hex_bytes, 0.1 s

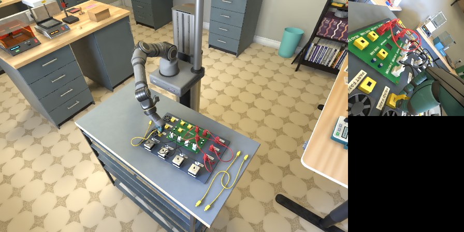R -116 856 690, -5 100 -5, 65 0 -76, 2, tips 11 28 105, 13 46 106, 5 38 53. Base. Camera 1758, -4 73 68, 100 5 0

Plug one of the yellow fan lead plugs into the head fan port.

7F87FF805800800800FE4800800800800800800800800800800800800
